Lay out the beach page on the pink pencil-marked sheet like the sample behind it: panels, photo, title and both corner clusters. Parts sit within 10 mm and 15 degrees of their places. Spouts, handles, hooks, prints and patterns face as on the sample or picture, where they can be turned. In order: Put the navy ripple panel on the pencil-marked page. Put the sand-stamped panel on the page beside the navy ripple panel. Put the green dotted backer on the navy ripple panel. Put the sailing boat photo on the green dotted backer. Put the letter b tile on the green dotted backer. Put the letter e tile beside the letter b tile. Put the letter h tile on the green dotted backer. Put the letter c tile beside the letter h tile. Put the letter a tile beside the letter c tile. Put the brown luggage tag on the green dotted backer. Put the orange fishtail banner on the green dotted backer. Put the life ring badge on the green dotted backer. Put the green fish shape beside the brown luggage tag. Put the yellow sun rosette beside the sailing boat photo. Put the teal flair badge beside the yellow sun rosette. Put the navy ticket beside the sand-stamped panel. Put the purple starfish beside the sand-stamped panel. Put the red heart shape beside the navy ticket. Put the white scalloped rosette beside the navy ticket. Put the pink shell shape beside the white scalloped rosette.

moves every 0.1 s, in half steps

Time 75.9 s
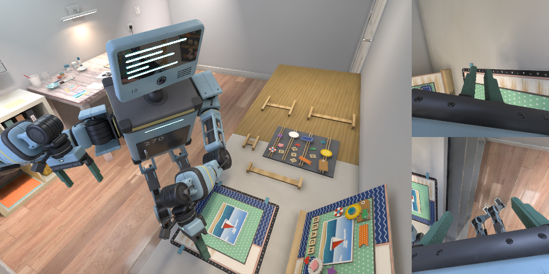C538 R388643376522597486403523504110e310628393 L490682330538577449453564561022e501669421

L552494547503494510500
L571492565504490512500
L583490577505488513500
L587490583507486516500
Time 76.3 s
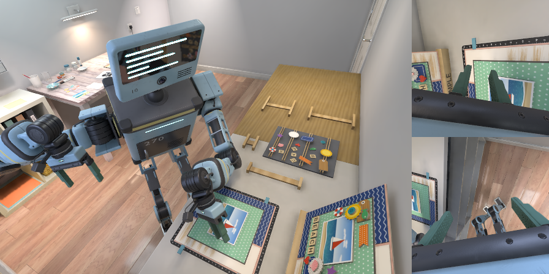C538 R388643376522597486403523504110e310628393 L505680344534582454443557559033e512676427

L584492580507488516500
L581494576505488513500e570516541
L581494576505488513500e610484549
L584496580507486514500e631462560
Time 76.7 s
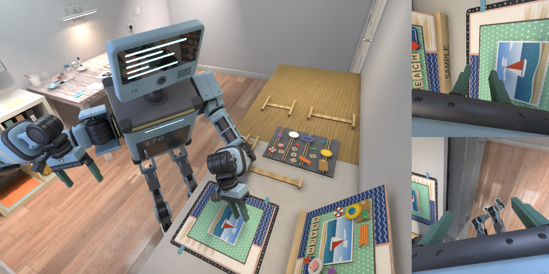C538 R388643376522597486403523504110e310628393 L522678361529587460433549556033e530679436

L589498584509486515500e621460569
L591500584509486515500e600470577
L591500584507486514500e593468585
L589500584507486514500e591454595
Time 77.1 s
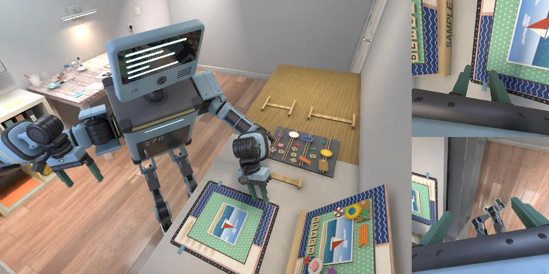C538 R388643376522597486403523504110e310628393 L542678379524591467423539550033e553671453

L590502586509484515500e589438605
L590502586509484515500e578428610
L590506586510486513500e564430614
L588506586510486513500e544442609
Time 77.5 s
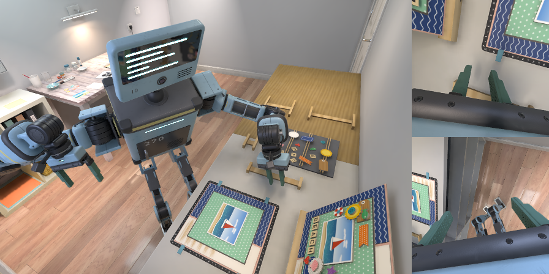C538 R388643376522597486403523504110e310628393 L561679397518595476414528543033e570657477

L588508586510484513500
L589510584508484512500
L589512584508484512500
L589512584511484511500
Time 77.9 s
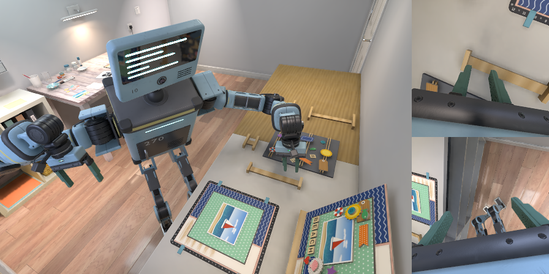C538 R388643376522597486403523504110e310628393 L580681416512598484407517534033e574651496

L589514584511484511500
L589514584509484510500
L588516586510486508500
L588518586511484509500
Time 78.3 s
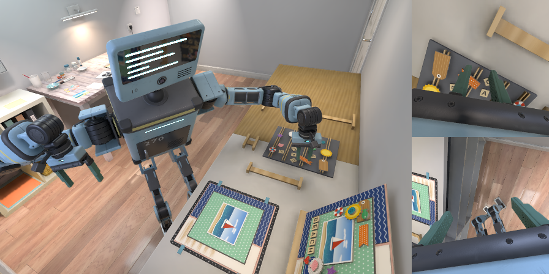C538 R388643376522597486403523504110e310628393 L600684434506599492403508524033e573646509

L586520580511484509500
L579520575510486508500
L566516561509490506500
L545510544506492502500
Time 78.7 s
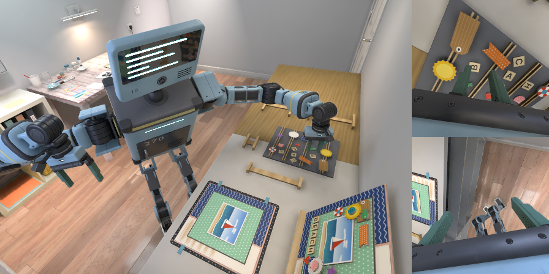C538 R388643376522597486403522504110e310628393 L615688449500600498401500515033e573644513

L523506522504496502500
L510502508
hold
hold
L498502499
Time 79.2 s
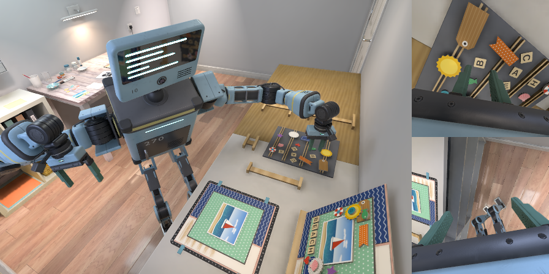C538 R388643376522597486403522504110e310628393 L617689451499600499401500514033e573644513

L500510500
L501522498
L501530498
L501532498501498498500e498500504
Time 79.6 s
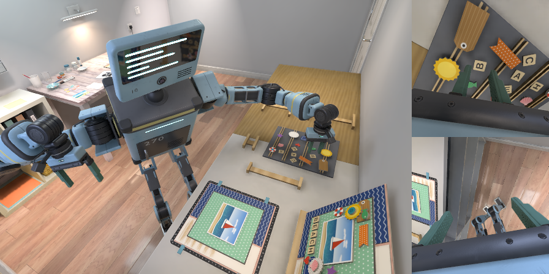C538 R388643376522597486403522504110e310628393 L617693450500600500401500514033e573645513

L501528498
L501522498
L500518500
L500514500
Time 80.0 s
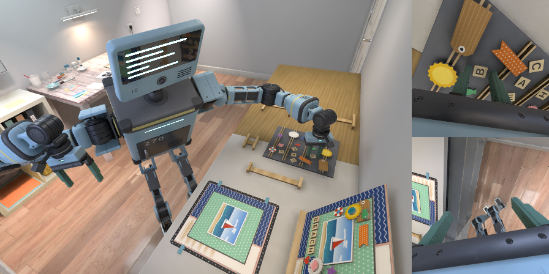C538 R388643376522597486403522504110e310628393 L617698450500600500401500513033e573646513

L500508500
hold
L500500500
L500500500500500500485
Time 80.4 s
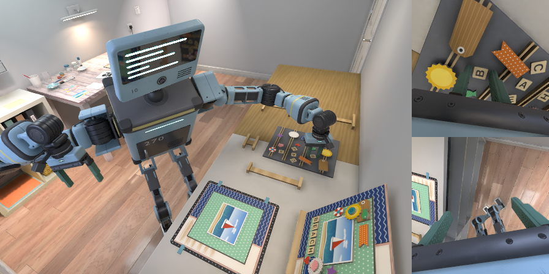C538 R388643376522597486403522504110e310628393 L617699450500600500401500513033e573646513

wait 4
L500500500500500500494
hold
hold
L500482500
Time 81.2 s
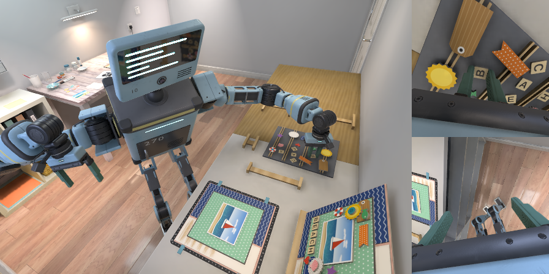C538 R388643376522597486403522504110e310628393 L617699450500600500401500513024e573646513

L496464498
L480448492500502500500
L456444482500504500500
L425458467500508500500
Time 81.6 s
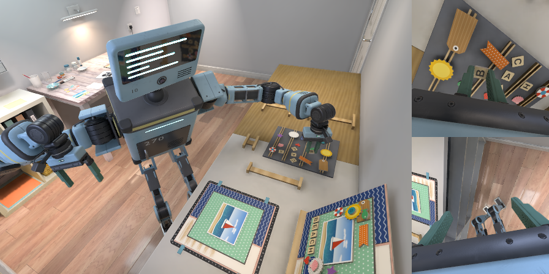C538 R388643376522597486403522504110e310628393 L611688447501600500401501515024e573644514

L400478455499510502500
L389488450499510502500
L387492450499510502500
L385494449501510503500e505514467
